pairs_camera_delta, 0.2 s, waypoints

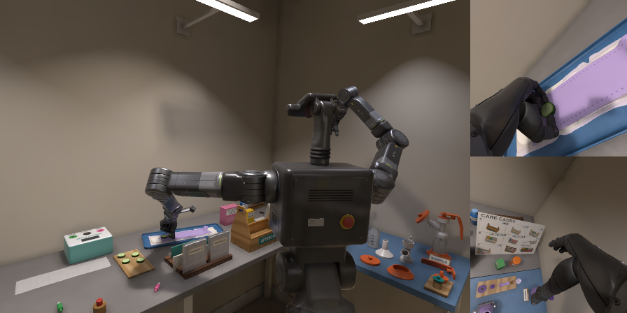R 511 -122 1349, -3 99 12, -13 -13 98, 96, tips 15 -12 123, 21 106 124, 4 106 125, -13 107 122, -28 104 102. L -327 415 1311, -3 99 15, 42 15 -90, 15, tips 16 -25 106, 17 -65 108, 6 -43 73, -10 -40 65, -22 -39 59. Base. Camera 597, 3 -99 -13

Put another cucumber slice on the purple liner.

R: position x=+0 y=+0 z=+0 thumb thumb_x=+0 thumb_y=+0 thumb_z=+0 | L: position x=+0 y=+0 z=+0 grip=+1 thumb thumb_x=+1 thumb_y=+1 thumb_z=+0 index index_x=+0 index_y=+0 index_z=+0 middle middle_x=+0 middle_y=+0 middle_z=-1 ring ring_x=+0 ring_y=+0 ring_z=+0 little little_x=+0 little_y=+0 little_z=+0 | base forward=+0 left=+0 turn_left=+0.0
